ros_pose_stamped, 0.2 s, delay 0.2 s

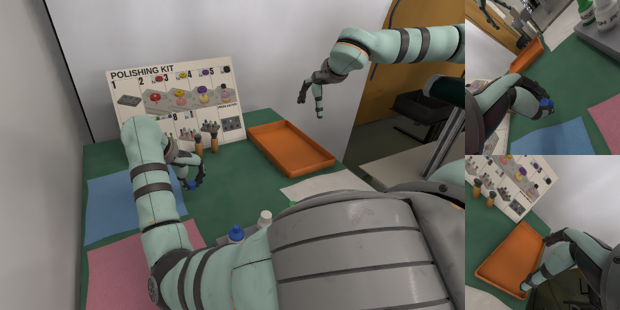R 577 -61 210, 0 0 -100, 100 0 0, 81, tips 13 -10 103, 18 89 104, 3 90 105. L 512 291 74, 0 1 -100, -34 94 0, 14, tips 13 -25 104, 18 -50 105, 4 -53 106. Base. Camera -11 349 532, 78 -25 -58, -30 -95 0
right_pose: {position: {x: 0.5765, y: -0.0613, z: 0.2102}, orientation: {x: -0.707, y: -0.707, z: 0.001, w: 0.001}}
right_gripper: {position: 0.0806}
right_thumb: {thumb_x: 0.0126, thumb_y: -0.0103, thumb_z: 0.1033}
right_index: {index_x: 0.0178, index_y: 0.0890, index_z: 0.1043}
right_middle: {middle_x: 0.0034, middle_y: 0.0896, middle_z: 0.1053}
left_pose: {position: {x: 0.5125, y: 0.2914, z: 0.0739}, orientation: {x: -0.175, y: 0.985, z: 0.002, w: 0.002}}
left_gripper: {position: 0.0140}
left_thumb: {thumb_x: 0.0129, thumb_y: -0.0253, thumb_z: 0.1045}
left_index: {index_x: 0.0182, index_y: -0.0504, index_z: 0.1045}
left_middle: {middle_x: 0.0036, middle_y: -0.0535, middle_z: 0.1057}
base: {forward: 0.0000, left: 0.0000, turn_left: 0.000}

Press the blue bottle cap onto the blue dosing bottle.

right_pose: {position: {x: 0.5765, y: -0.0614, z: 0.2100}, orientation: {x: -0.707, y: -0.707, z: 0.001, w: 0.000}}
left_pose: {position: {x: 0.4616, y: 0.2751, z: 0.1226}, orientation: {x: -0.115, y: 0.993, z: -0.003, w: -0.001}}
left_gripper: {position: 0.0005}
left_thumb: {thumb_x: 0.0138, thumb_y: -0.0483, thumb_z: 0.0955}
left_index: {index_x: 0.0172, index_y: -0.0374, index_z: 0.0995}
left_middle: {middle_x: 0.0042, middle_y: -0.0425, middle_z: 0.1007}
